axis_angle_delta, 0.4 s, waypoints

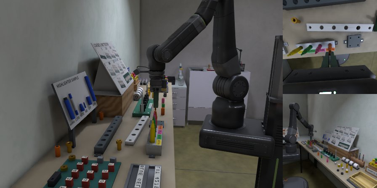R 358 179 151, 0 0 -100, 25 -97 0, 4. Base. Camera 54 1136 437, 35 -91 -23, -93 -36 0

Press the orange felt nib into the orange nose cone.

position: 0.0 -0.1 -2.4; gripper: 0.0
base: 0.0 0.0 0.0
